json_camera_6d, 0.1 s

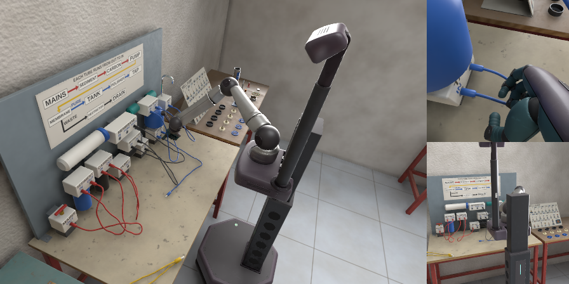R -296 -22 1706, -63 60 50, 42 -28 86, 14, tips 18 27 107, 18 67 108, 6 44 74, -10 40 66, -21 39 59. Base. Camera 1161, 14 -78 -62
{"arm": {"position": [-0.296, -0.022, 1.706], "rotation": [-0.655, -0.752, 0.073, 0.418, -0.280, 0.864], "gripper": 0.014, "thumb": [0.018, 0.027, 0.107], "index": [0.018, 0.067, 0.108], "middle": [0.006, 0.044, 0.074], "ring": [-0.010, 0.040, 0.066], "little": [-0.021, 0.039, 0.059]}, "base": [0.000, 0.000, 0.000]}

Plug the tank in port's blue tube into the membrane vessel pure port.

{"arm": {"position": [-0.240, -0.022, 1.641], "rotation": [-0.604, -0.794, 0.077, 0.451, -0.261, 0.854], "gripper": 0.013, "thumb": [0.018, 0.027, 0.106], "index": [0.018, 0.067, 0.108], "middle": [0.006, 0.044, 0.075], "ring": [-0.010, 0.040, 0.066], "little": [-0.021, 0.039, 0.059]}, "base": [0.000, 0.000, 0.000]}
